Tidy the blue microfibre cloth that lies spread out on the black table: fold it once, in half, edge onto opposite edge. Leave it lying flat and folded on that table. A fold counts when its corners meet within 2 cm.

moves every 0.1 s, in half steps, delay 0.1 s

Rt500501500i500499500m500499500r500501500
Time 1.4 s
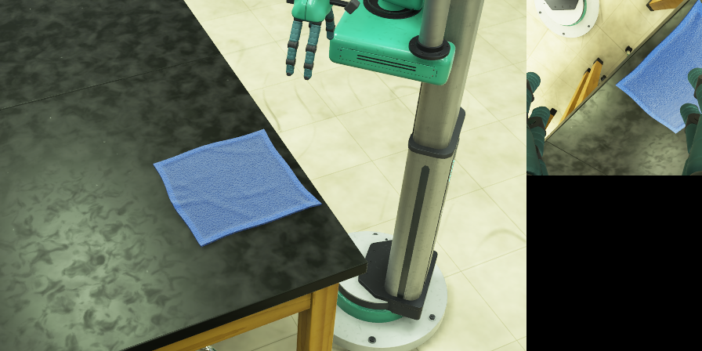C544 R524720572500600500464500407126t518426647i518574647m482574647r482426647e561616623

R500502492500496500500t500512500i500488500m500488500r500512500
R499508480500490500500
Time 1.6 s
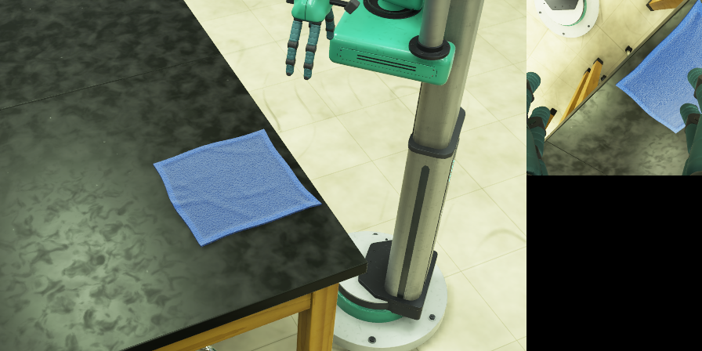C544 R524720572500600500464500407126t518427647i518573647m482573647r482427647e561616623

R497518457500480500500t500510499i500490499m500490499r500511499
R494526440500472500500t500507499i500490499m500490499r500510499
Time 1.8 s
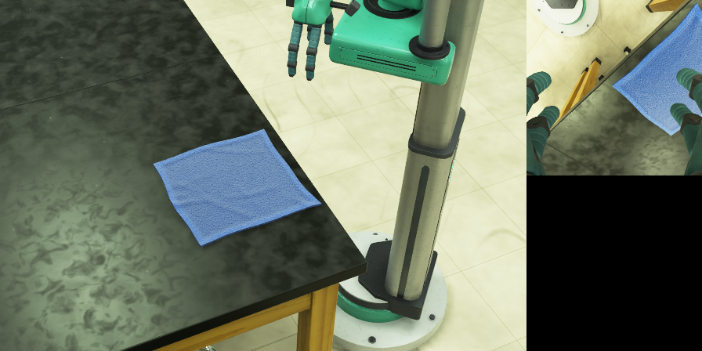C544 R524721569500600500468500405109t518437647i518562647m482562647r482438647e560616622

R492536425500466500500t500506500i500489500m500489500r500511500
R491542424500464500500t500506500i500488500m500488500r500512500
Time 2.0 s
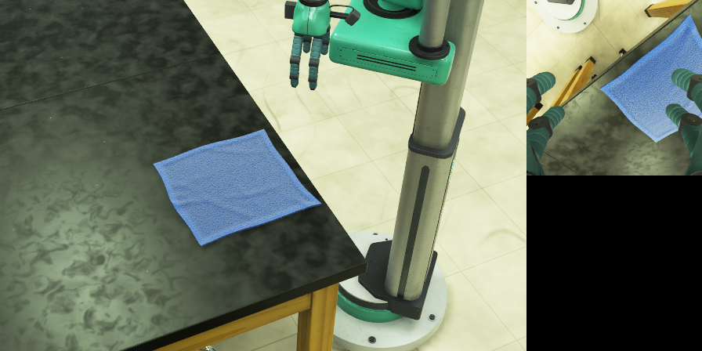C544 R523724563500600500479500402100t518441646i518557646m482557646r482443646e558618617

R491548424498462501500t500506500i500488500m500488500r500512500
R491554424498464501500t500507500i500488500m500488500r500512500
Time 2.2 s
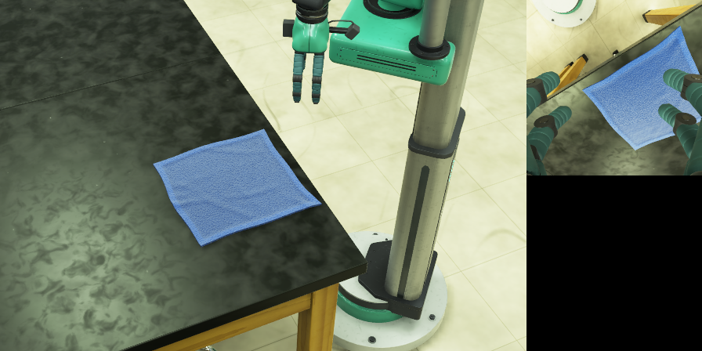C544 R522728555500600501492501400089t518445647i518550647m482550647r482451647e555621610

R494562425498464501500t500508500i500488500m500488500r500512500
R492570425500464500500t500509500i500488500m500488500r500512500
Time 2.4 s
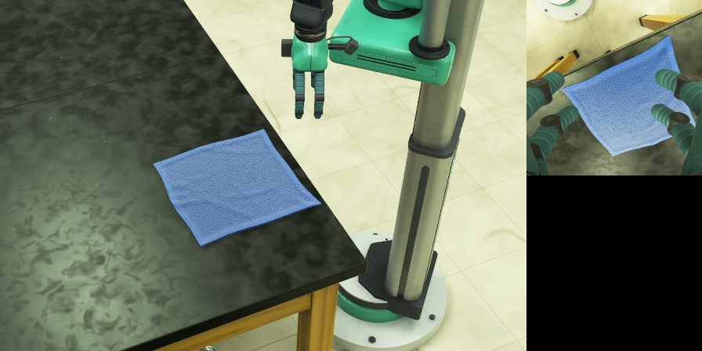C544 R521734547500600500504500400077t518449646i518543647m482543647r482458647e552625602

R493578431500464500500t500509500i500488500m500488500r500512500
R493584436498466501500t500509500i500488500m500488500r500512500
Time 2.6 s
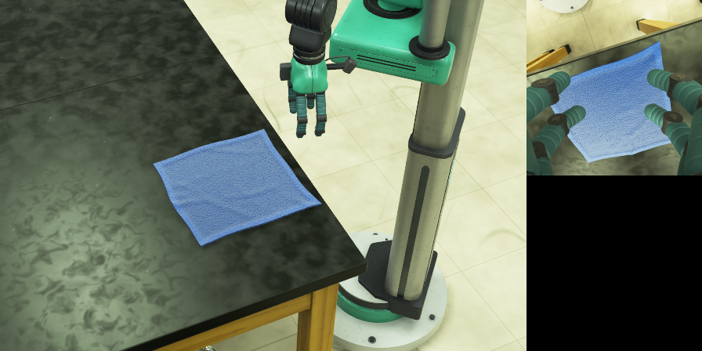C544 R521739542500600501514501401068t518454646i518537647m482537647r482463647e549631595

R495588443498472501500t500512500i500495500m500495500r500505500
R495594452498474501500t500512500i500495500m500495500r500505500
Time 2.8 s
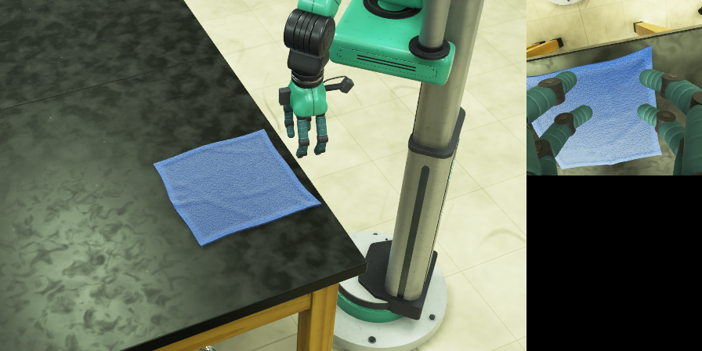C544 R520750534500600500528500404052t518461646i518529647m482529647r482471647e547637587

R496588462500480500500t500512500
R496578470500484500500t500503499i500490498m500490498r500510498
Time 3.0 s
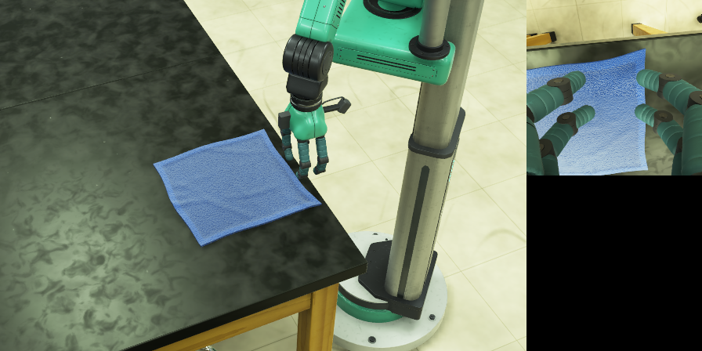C544 R519759529500600500536500407042t518469647i518527647m482527647r482473647e544644580

R499560480498488501500t500514496i500475492m500475492r500524492
R499540488t500506499i500492498m500492498r500508498
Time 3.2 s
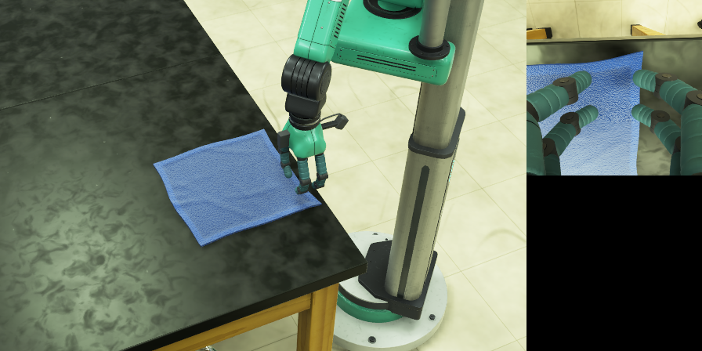C544 R519767526500600501541501409033t518472646i518522646m482522646r482478646e543650575

R501520496t500500501i500508502m500508502r500492502
hold
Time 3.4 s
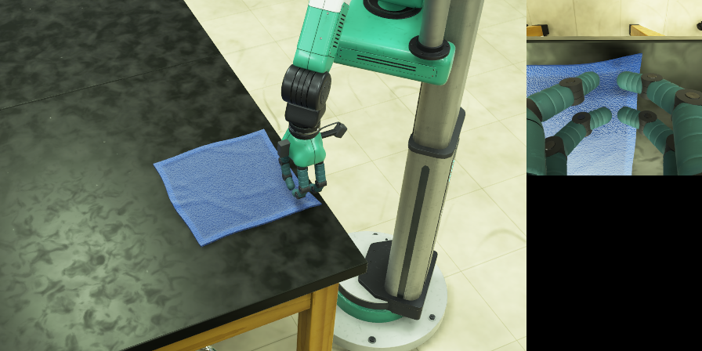C544 R519770525500600500543500410016t518480645i518512643m482512643r482488643e542653573

R500502500500500500500
hold
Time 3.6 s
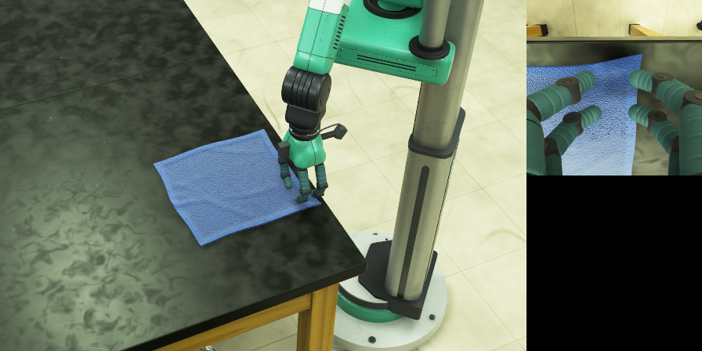C544 R519771525500600500543500410032t518475646i518523646m482523646r482477646e542654573

hold
hold
R501504502
